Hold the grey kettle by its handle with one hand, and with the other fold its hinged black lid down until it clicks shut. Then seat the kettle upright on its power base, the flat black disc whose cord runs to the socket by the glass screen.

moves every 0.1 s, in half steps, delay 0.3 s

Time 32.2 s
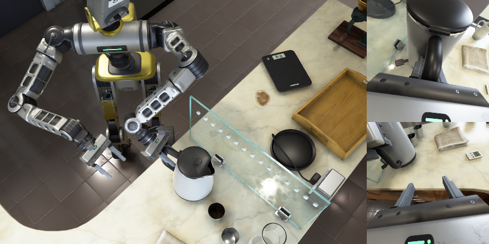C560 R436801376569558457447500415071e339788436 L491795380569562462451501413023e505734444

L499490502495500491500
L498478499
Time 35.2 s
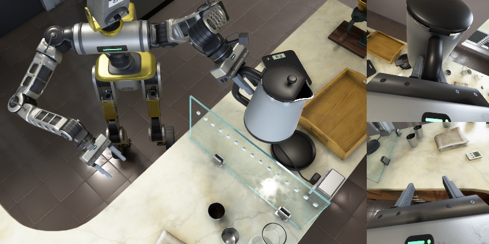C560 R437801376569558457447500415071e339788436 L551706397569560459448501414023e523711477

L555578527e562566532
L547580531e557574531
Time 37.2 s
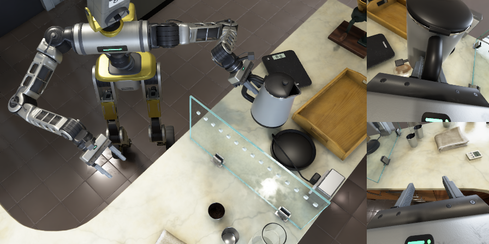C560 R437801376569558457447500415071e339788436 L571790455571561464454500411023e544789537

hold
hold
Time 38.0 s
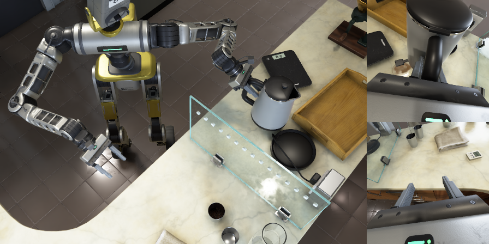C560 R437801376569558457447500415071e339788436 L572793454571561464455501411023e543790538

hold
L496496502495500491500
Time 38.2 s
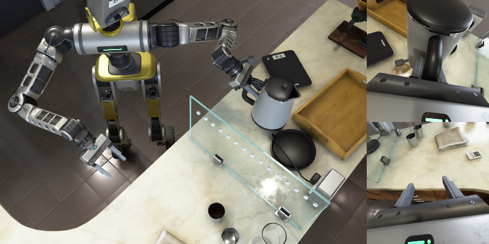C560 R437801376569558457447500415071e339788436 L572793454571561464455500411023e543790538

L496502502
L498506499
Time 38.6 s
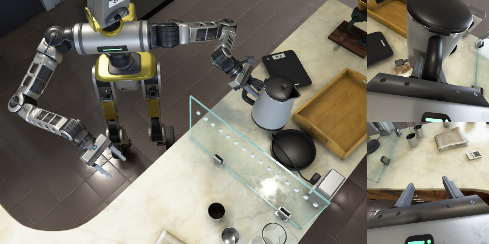C560 R437801376569558457447500415071e339788436 L572794454572560464455500411023e542791539

L509496486499500492500
L511490480
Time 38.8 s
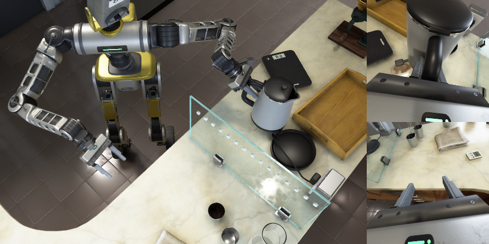C560 R437801376569558457447500415071e339788436 L572796453572560464455500411023e542790539

L516488477
L518488471
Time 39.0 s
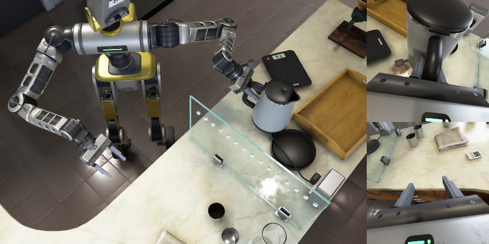C560 R437801376569558457447500415071e339788436 L573797452571560464455500411023e543790539

L522490466e513488472
L525490463e514486467
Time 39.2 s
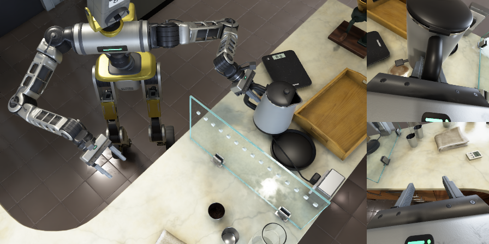C560 R437801376569558457447500415071e339788436 L575797450572560465455502411023e544788537

L527488463e515480469
L529490461e516474467
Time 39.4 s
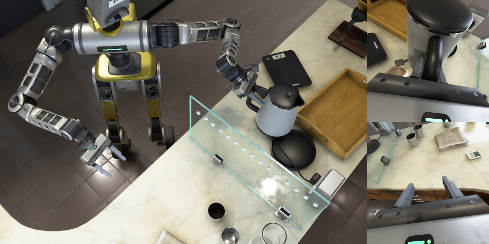C560 R437801376569558457447500415071e339788436 L577797447572560464455501411023e546787535

L530490460e515476466
L531488458
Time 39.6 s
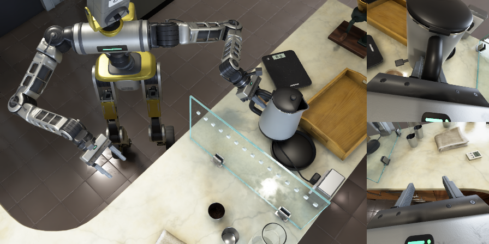C560 R437801376569558457447500415071e339788437 L581797441572560464455501411023e548784530

L531488458
L527488457
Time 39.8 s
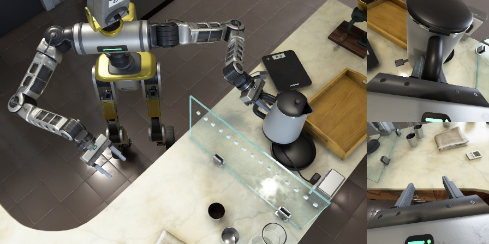C560 R437801376569558457447500415071e339788436 L583797438572560465455501411023e549783528

L521488455
L515488453
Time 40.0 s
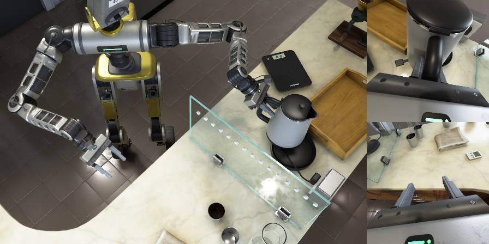C560 R437801376569558457447500415071e339788436 L587797434571560464455501411023e551780525

L511488455
L505488463
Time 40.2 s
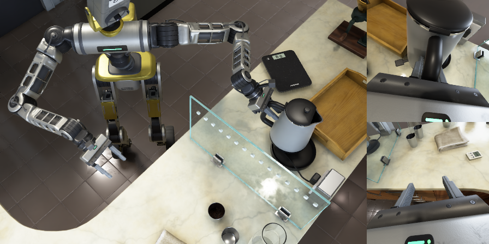C560 R437801376569558457447500415071e339788436 L591797428572560465455501411023e553774518

L501488470
L499488479
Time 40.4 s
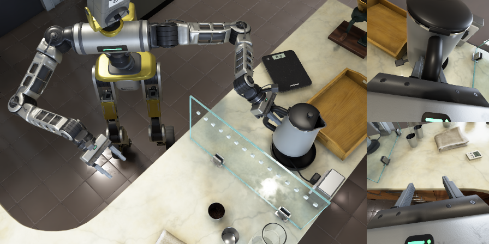C560 R437801376569558457447500415071e339788436 L592797424572560465455502411023e554772516

L497488487
hold
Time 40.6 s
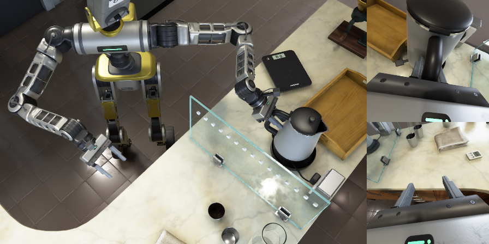C560 R437801376569558457447500415071e339788436 L593797420572560465455502411023e554769512

L499488502
hold
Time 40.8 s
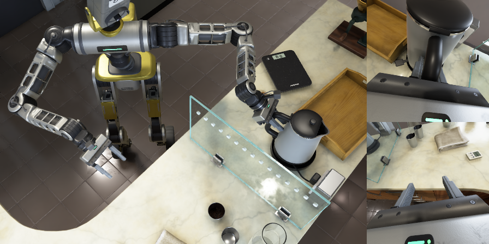C560 R437801376569558457447500415071e339788436 L593797417572560464455502411023e555767509

hold
L499486494495494491500
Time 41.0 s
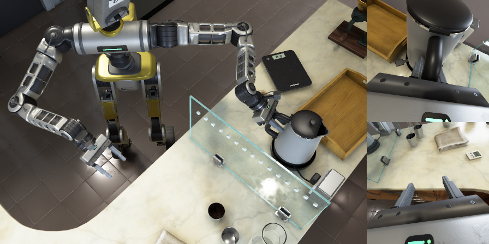C560 R437801376569558457447500415071e339788436 L593797417572560465455502411023e555767509

L503484490493486489500
L512484482493482489500
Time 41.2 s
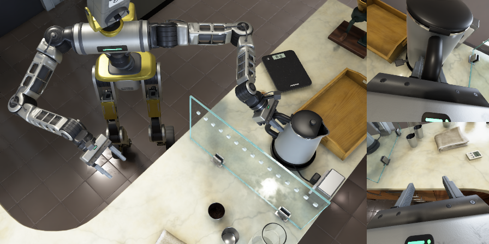C560 R437801376569558457447500415071e339788436 L593797417572560465455502411023e555767509

L522484482495478491500
L531486481494478488500
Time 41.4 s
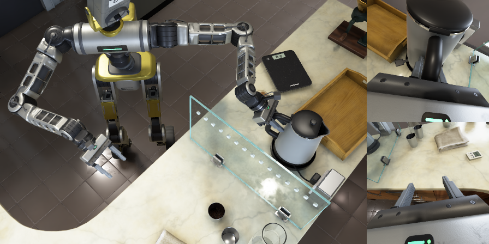C560 R437801376569558457447500415071e339788436 L593797416573559467458501409023e555766508

L534490484496482486500
L530494488497488487500
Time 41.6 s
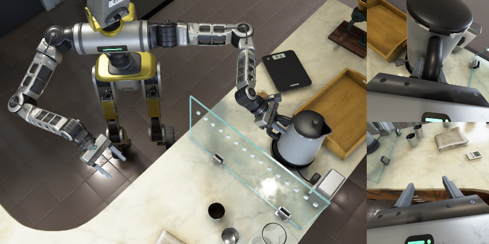C560 R437801376569558457447500415071e339788436 L596796414576559473466500406023e554761501

L522498495496492489500
L511500499
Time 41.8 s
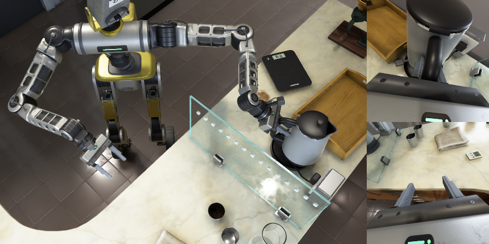C560 R437801376569558457447500415071e339788436 L599796412579557477472500404023e554759498

L502500501
hold
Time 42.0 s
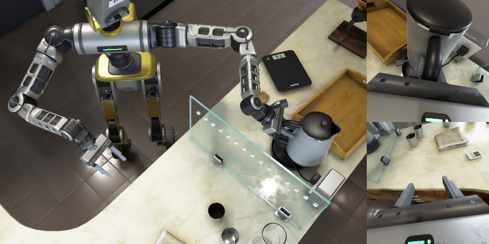C560 R437801376569558457447500415071e339788436 L602797411581556481477500403023e553758493

L497492503
hold
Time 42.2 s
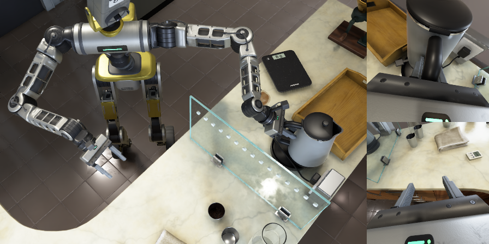C560 R437801376569558457447500415071e339788436 L603798411581555481477500403023e553758493

hold
L493492502
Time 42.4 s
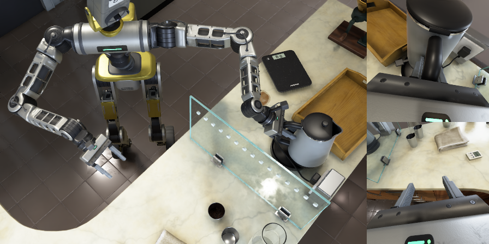C560 R437801376569558457447500415071e339788436 L603799411581555481477500403023e553758493

L486492504498500493500
L479492506498504493500
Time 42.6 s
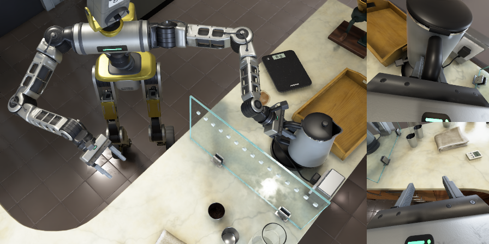C560 R437801376569558457447500415071e339788436 L603799411581555481477500403023e553758493

L475490508498506496500
L474488510498506496500
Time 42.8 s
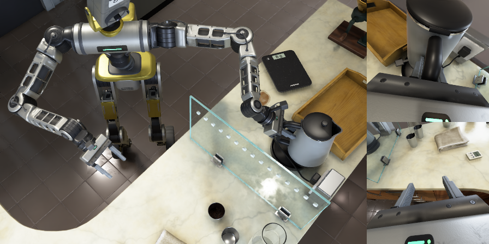C560 R437801376569558457447500415071e339788436 L602799411582554481477500403023e553758493

L474488510497508495500
L474488510498508493500
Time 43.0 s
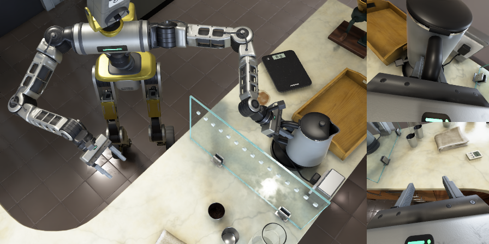C560 R437801376569558457447500415071e339788436 L600799412581555479474501403023e554759495

L475488508499508494500
L478488508499506494500
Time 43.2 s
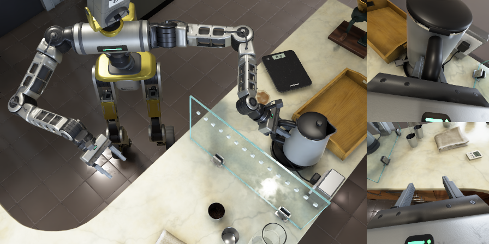C560 R437801376569558457447500415071e339788436 L597799413580555477472501404023e554760498

L479488506498506493500
L482488506499506494500
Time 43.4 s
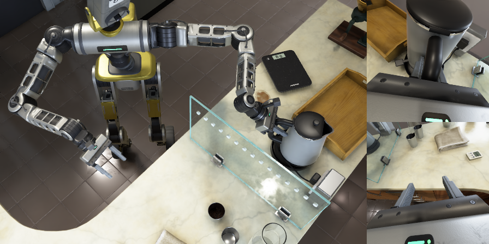C560 R437801376569558457447500415071e339788436 L595799414579556476470501405023e554761499

L486488504
L492488504
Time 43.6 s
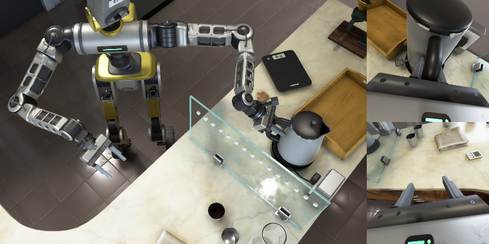C560 R437801376569558457447500415071e339788436 L593799415579556474468501405023e554761500

hold
hold
